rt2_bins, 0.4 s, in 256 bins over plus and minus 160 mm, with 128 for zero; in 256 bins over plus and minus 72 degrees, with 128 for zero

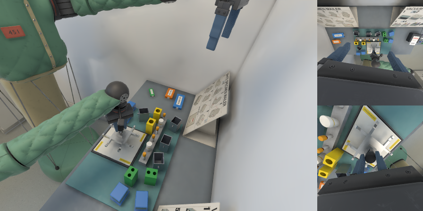R 646 40 146, 1 0 -100, -45 -89 0, 30. L 912 159 609, 0 0 -100, 0 -100 0, 110. Base. Camera 1001 -279 740, -35 64 -68, 82 56 11

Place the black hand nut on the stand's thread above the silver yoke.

0 128 128 126 128 128 128 205 128 128 128 128 128 128 0 128 128 128
